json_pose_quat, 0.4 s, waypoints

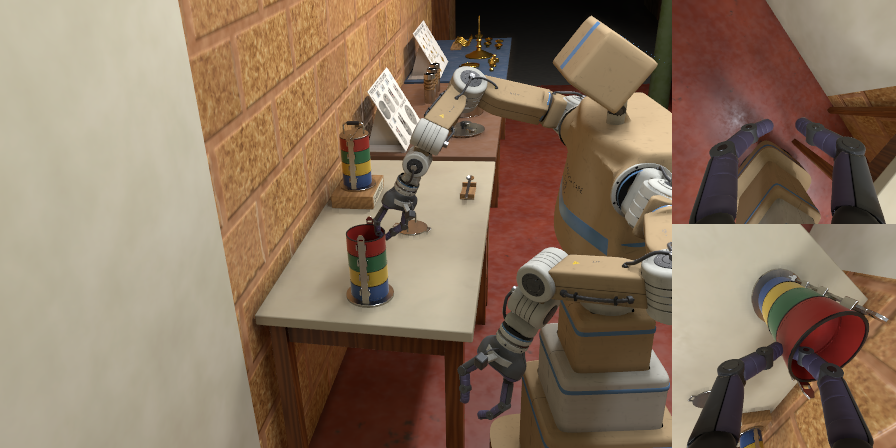R 537 -163 916, 39 -12 -91, 89 28 35, 0, tips 0 -8 145, 0 6 146. L 385 437 860, 43 4 -90, 64 -71 28, 25, tips 0 21 145, 0 -20 146. Base. Camera 527 1396 1722, 8 -89 -44, -100 -4 -9
{"right": {"position": [0.537, -0.163, 0.916], "rotation": [0.197, 0.596, 0.774, 0.074], "gripper": 0.000, "thumb": [0.000, -0.008, 0.145], "index": [0.000, 0.006, 0.146]}, "left": {"position": [0.385, 0.437, 0.860], "rotation": [0.067, 0.902, 0.373, 0.209], "gripper": 0.025, "thumb": [0.000, 0.021, 0.145], "index": [0.000, -0.020, 0.146]}, "base": [0.000, 0.000, 0.000]}

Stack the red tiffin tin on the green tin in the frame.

{"right": {"position": [0.538, -0.163, 0.915], "rotation": [0.198, 0.596, 0.774, 0.075], "gripper": 0.027, "thumb": [0.000, -0.024, 0.145], "index": [0.000, 0.022, 0.146]}, "left": {"thumb": [0.000, 0.022, 0.145]}}
